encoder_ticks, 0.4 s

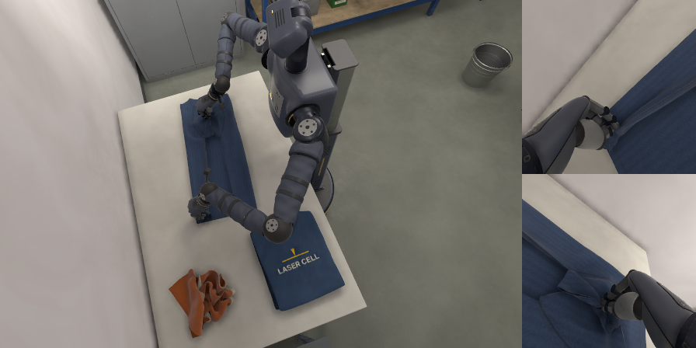R joints 43 67 -81 134 15 -72 85, 398 -241 844, 0 0 -100, 100 -10 0, 0, tips 14 42 125, 22 51 126, 2 52 127, -13 47 122, -28 49 110. L joints 71 54 -96 105 53 -56 51, 513 224 841, -20 4 -98, -96 20 21, 0, tips 15 -49 121, 28 -51 124, 3 -54 125, -13 -49 122, -28 -51 109. Torso joints 719. Base. Camera 362 736 2113, -9 -42 -90, -96 28 -4
2536,2813,1128,3574,2220,1234,3017,0,14,42,125,22,51,126,2,52,127,-13,47,122,-28,49,110,2857,2661,960,3245,2651,1412,2633,0,15,-49,121,28,-51,124,3,-54,125,-13,-49,122,-28,-51,109,719,0,0,2048

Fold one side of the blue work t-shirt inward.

2533,2816,1134,3599,2201,1206,3035,0,20,85,103,18,28,114,5,37,119,-13,48,122,-28,49,110,2848,2683,965,3280,2606,1419,2671,0,20,-75,106,19,-37,116,4,-44,120,-13,-50,122,-28,-52,109,719,0,0,2048
